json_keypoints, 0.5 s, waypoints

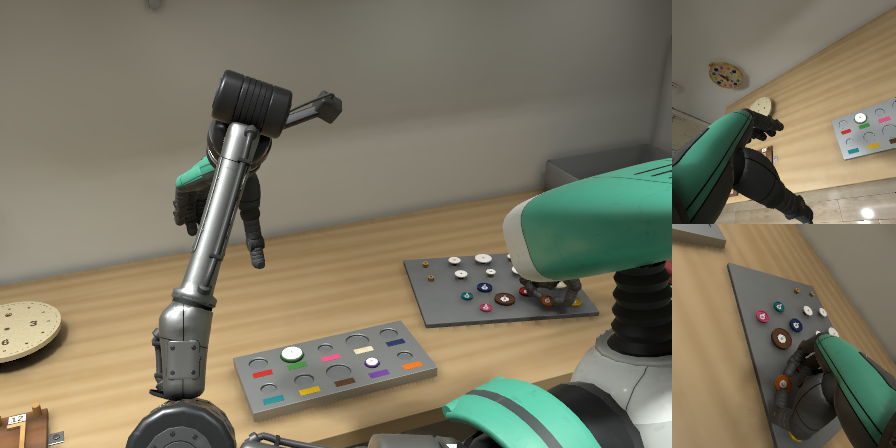R 467 -325 862, 0 0 -100, 96 28 0, 8, tips 17 30 106, 18 62 108, 7 44 67, -10 41 60, -22 40 55. L 467 284 1185, 0 0 -100, -100 0 0, 96, tips 15 12 123, 21 -106 124, 4 -106 125, -13 -107 122, -28 -104 102. Base. Camera -242 613 1578, 75 -50 -44, -57 -82 -3
{"right": {"points": [467.0, -325.3, 981.8, 453.8, -328.7, 861.8, 480.8, -320.7, 861.9], "thumb": [17.3, 30.1, 106.1], "index": [17.8, 62.3, 107.8], "middle": [6.6, 44.2, 67.2], "ring": [-10.4, 41.4, 60.2], "little": [-21.8, 40.4, 54.5]}, "left": {"points": [467.0, 284.4, 1305.3, 409.1, 284.3, 1185.2, 525.1, 284.4, 1185.3], "thumb": [15.0, 12.0, 123.1], "index": [21.1, -105.7, 124.2], "middle": [4.0, -106.2, 125.3], "ring": [-12.5, -106.9, 121.5], "little": [-28.1, -104.4, 102.2]}, "base": [0.0, 0.0, 0.000]}

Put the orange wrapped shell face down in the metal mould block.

{"right": {"points": [477.9, -240.1, 1011.9, 466.5, -243.0, 891.9, 490.2, -235.7, 892.0], "thumb": [18.2, 32.1, 106.0], "index": [18.8, 59.3, 106.8], "middle": [6.6, 43.7, 67.6], "ring": [-10.6, 41.6, 60.0], "little": [-21.4, 40.3, 55.2]}, "left": {"points": [467.2, 284.6, 1305.1, 409.3, 284.5, 1185.1, 525.3, 284.5, 1185.2]}}
